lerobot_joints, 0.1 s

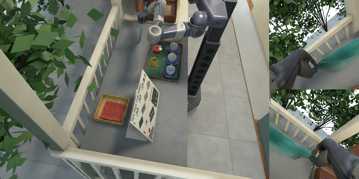R joints 63 81 -68 118 58 -85 47, 484 -238 325, 10 0 -99, 99 0 10, 0, tips 16 40 123, 17 55 124, 7 45 63, -10 43 56, -22 42 51. L joints 20 92 -77 107 52 -98 80, 487 27 324, 10 2 -99, -99 -1 -10, 0, tips 16 -39 123, 17 -55 123, 7 -45 63, -10 -43 56, -22 -42 51. Torso joints 635. Base. Camera 309 1349 1270, 10 -56 -82, -98 -17 0
{"right_j1.pos": 63.4, "right_j2.pos": 80.7, "right_j3.pos": -68.0, "right_j4.pos": 117.5, "right_j5.pos": 58.5, "right_j6.pos": -85.2, "right_j7.pos": 47.0, "right_grip.pos": 0, "right_thumb_x.pos": 15.5, "right_thumb_y.pos": 40.1, "right_thumb_z.pos": 122.9, "right_index_x.pos": 16.6, "right_index_y.pos": 54.9, "right_index_z.pos": 123.8, "right_middle_x.pos": 6.6, "right_middle_y.pos": 45.1, "right_middle_z.pos": 62.8, "right_ring_x.pos": -9.9, "right_ring_y.pos": 42.8, "right_ring_z.pos": 56.2, "right_little_x.pos": -22.1, "right_little_y.pos": 41.9, "right_little_z.pos": 51.1, "left_j1.pos": 20.4, "left_j2.pos": 92.1, "left_j3.pos": -77.5, "left_j4.pos": 106.7, "left_j5.pos": 52.3, "left_j6.pos": -97.6, "left_j7.pos": 80.1, "left_grip.pos": 0, "left_thumb_x.pos": 15.9, "left_thumb_y.pos": -39.3, "left_thumb_z.pos": 122.6, "left_index_x.pos": 16.7, "left_index_y.pos": -54.7, "left_index_z.pos": 123.3, "left_middle_x.pos": 6.9, "left_middle_y.pos": -45.5, "left_middle_z.pos": 62.7, "left_ring_x.pos": -10.3, "left_ring_y.pos": -42.9, "left_ring_z.pos": 56.0, "left_little_x.pos": -21.9, "left_little_y.pos": -41.7, "left_little_z.pos": 51.2, "t1.pos": 635.1, "forward.pos": 0.0, "left.pos": 0.0, "turn_left.pos": 0.0}

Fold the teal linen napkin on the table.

{"right_j1.pos": 64.4, "right_j2.pos": 80.0, "right_j3.pos": -68.4, "right_j4.pos": 118.8, "right_j5.pos": 58.2, "right_j6.pos": -85.3, "right_j7.pos": 47.1, "right_grip.pos": 0, "right_thumb_x.pos": 16.1, "right_thumb_y.pos": 45.4, "right_thumb_z.pos": 121.0, "right_index_x.pos": 17.1, "right_index_y.pos": 50.1, "right_index_z.pos": 122.2, "right_middle_x.pos": 6.5, "right_middle_y.pos": 45.1, "right_middle_z.pos": 63.4, "right_ring_x.pos": -10.0, "right_ring_y.pos": 43.0, "right_ring_z.pos": 56.1, "right_little_x.pos": -21.5, "right_little_y.pos": 42.2, "right_little_z.pos": 51.8, "left_j1.pos": 20.5, "left_j2.pos": 91.7, "left_j3.pos": -77.7, "left_j4.pos": 108.0, "left_j5.pos": 52.0, "left_j6.pos": -98.1, "left_j7.pos": 81.0, "left_grip.pos": 0, "left_thumb_x.pos": 16.0, "left_thumb_y.pos": -43.4, "left_thumb_z.pos": 121.8, "left_index_x.pos": 17.3, "left_index_y.pos": -50.8, "left_index_z.pos": 121.9, "left_middle_x.pos": 6.8, "left_middle_y.pos": -45.5, "left_middle_z.pos": 62.6, "left_ring_x.pos": -10.7, "left_ring_y.pos": -43.4, "left_ring_z.pos": 56.3, "left_little_x.pos": -21.4, "left_little_y.pos": -41.7, "left_little_z.pos": 51.5, "t1.pos": 635.1, "forward.pos": 0.1, "left.pos": -0.1, "turn_left.pos": 0.0}
